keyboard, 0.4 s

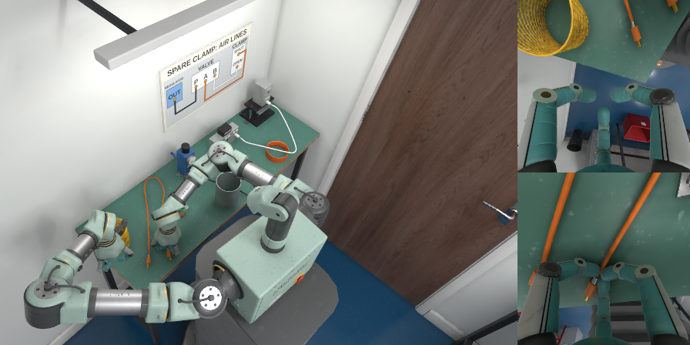R -156 1389 698, 0 100 0, 98 0 21, 3, tips 0 -15 132, 3 2 132, -9 5 130. L -319 1271 577, 0 100 0, 99 0 14, 26, tips 0 21 133, 18 -10 133, -18 -10 133. Base. Camera 2188, 11 78 62, 99 -14 0

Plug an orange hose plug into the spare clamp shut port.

R> r26 w1 x3 thumb 0 1 0 index -1 -1 1
